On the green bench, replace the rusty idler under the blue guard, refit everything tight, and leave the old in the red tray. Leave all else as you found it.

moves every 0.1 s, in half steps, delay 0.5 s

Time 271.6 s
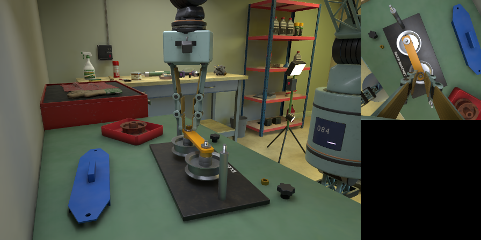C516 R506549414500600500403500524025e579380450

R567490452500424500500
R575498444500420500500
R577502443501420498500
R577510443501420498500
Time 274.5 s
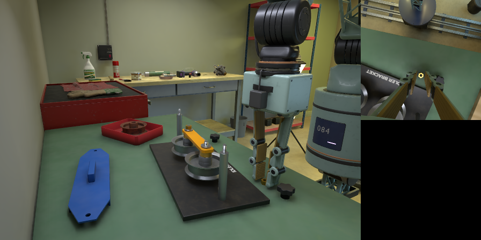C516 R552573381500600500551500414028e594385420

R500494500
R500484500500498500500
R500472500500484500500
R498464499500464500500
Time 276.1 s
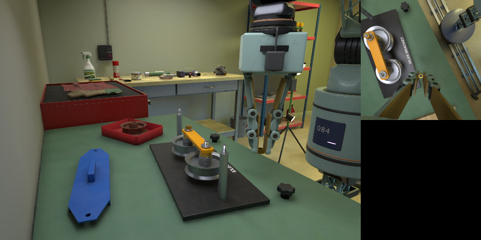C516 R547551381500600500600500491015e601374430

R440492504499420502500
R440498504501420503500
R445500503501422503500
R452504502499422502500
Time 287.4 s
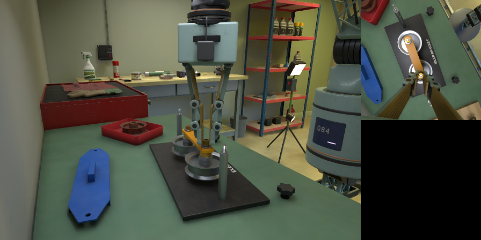C516 R516548383501600500598499479015e585383433

R500500500500582500500
R500500500500584500500
R500500500500584500500
R500500500500584500500
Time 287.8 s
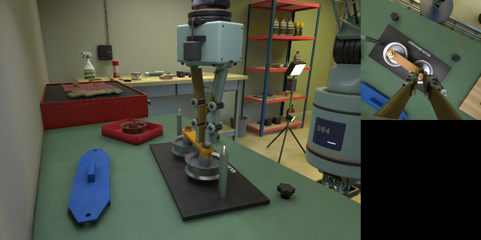C516 R516548383500600500562500422015e585383433

R500500500500582500500
R500500500500582500500
R500500500500584500500
R501500498500584500500
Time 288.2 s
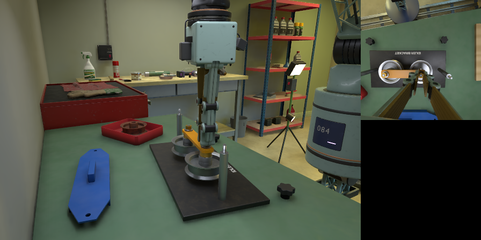C516 R516548383500600500507500400015e586383433

R500500500500582500500
R498500499500582500500
R498500499500584500500
R499500497500584500500
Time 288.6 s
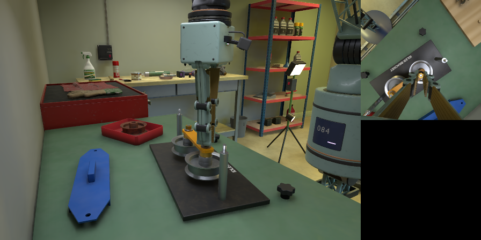C516 R516548383500600500449500414015e586383433

R499500497500584500500
R498500499500584500500
R498500499500584500500
R498500499500584500500
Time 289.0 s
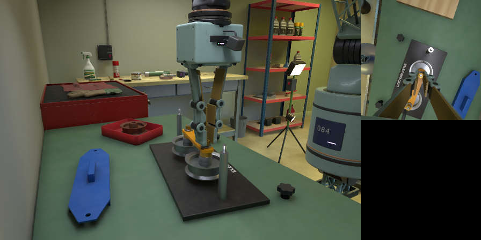C516 R516548383500600500409500459015e586383433

R499500497500582500511
R499500497500558500500
R498500499500526500500
hold
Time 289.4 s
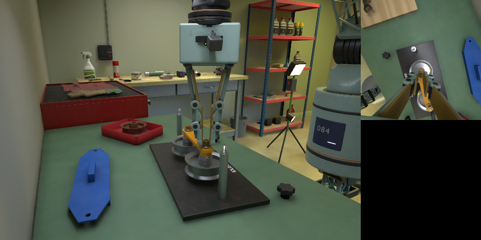C516 R516548383500600500401500511015e586383433

hold
R500500500500474500500
R500500500500442500500
R500500500500420500500
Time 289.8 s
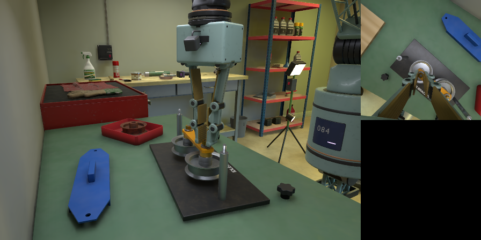C516 R515548383500600500426500567024e586383433

R500500500500414500500
R500500500500414500500
R501500498500416500500
R500500500500416500500
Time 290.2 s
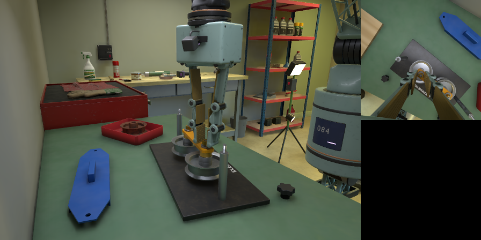C516 R515548383500600500424500565026e585383433

R500500500500416500500
R500500500500416500500
R500500500500414500500
R500500500500414500500
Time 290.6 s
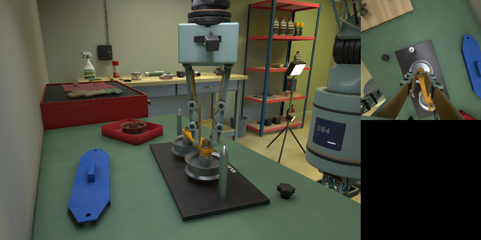C516 R515548383500600500401500510026e585383433

R500500500500416500500
R500500500500416500500
R500500500500416500500
R500500500500416500500
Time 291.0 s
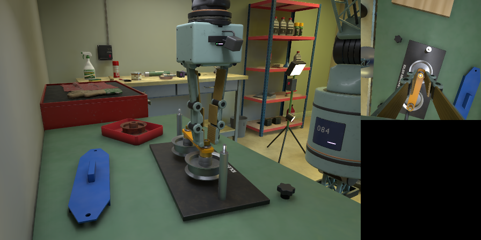C516 R515548383500600500409500458026e586383433

R500500500500416500500
R500500500500414500500
R500500500500416500500
R500500500500416500500
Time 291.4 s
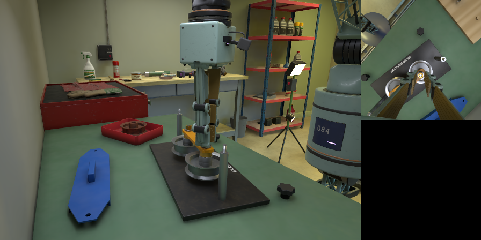C516 R515548383500600500458500409026e586383433

R500500500500416500500
R500500500500414500500
R500500500500414500500
R500500500500416500500
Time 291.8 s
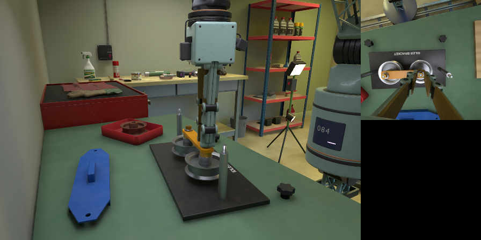C516 R515548383500600500511500401026e586383433

R500500500500416500500
R500500500500416500500
R500500500500416500500
R500500500500414500500
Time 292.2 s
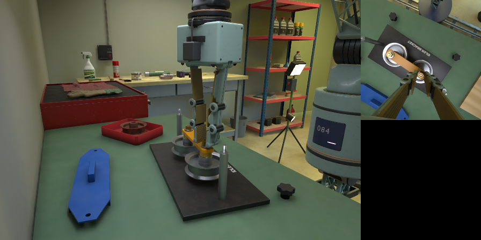C516 R515548383500600500572500431026e586383433

R500500500500414500500
R500500500500416500500
R500500500500416500500
R500500500499416502500
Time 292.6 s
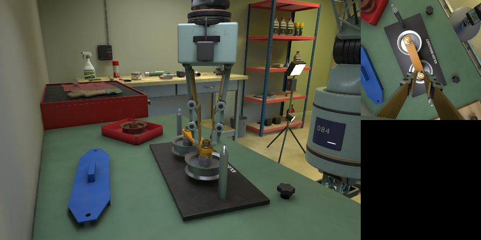C516 R515548383500600500599500485026e585383433

R500500500499416502500
R502500501500416500500
R500500500500420500500
R500500500500446500500
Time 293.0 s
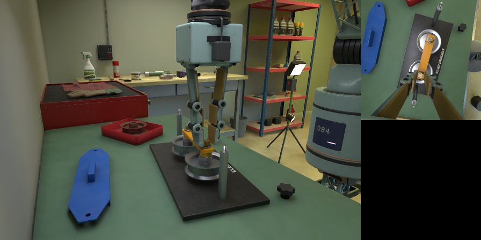C516 R515548383500600500589500546026e585383433

R500500500500478500500
hold
hold
R500500500500502500474
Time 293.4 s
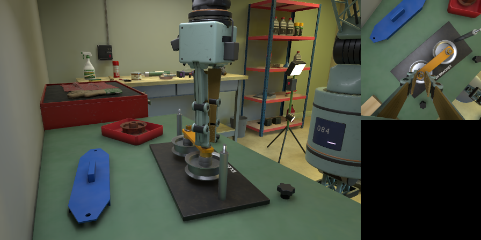C516 R515548383500600500553500585026e586383433

hold
hold
hold
hold
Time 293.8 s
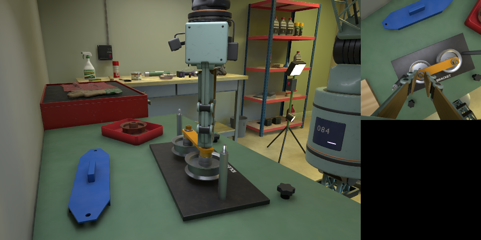C516 R515548383500600500523500597026e586383433

hold
R500498500500504500500
R500498500500530500500
R500498500500562500500
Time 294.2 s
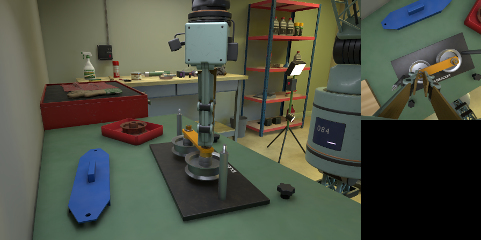C516 R515549383500600500524500597016e585383433

R500498500500580500500
R501498498500584500500
R501498498500586500500
R501498498500586500500
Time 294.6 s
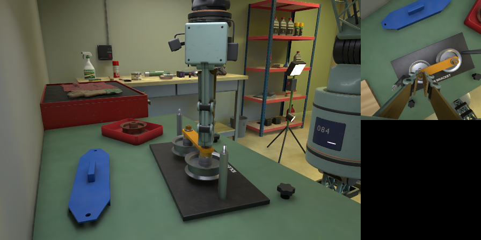C516 R515549383500600500525500597015e585383433

R498498499500584500500
R498498499500584500500
R499498497500584500500
R499498497500584500500
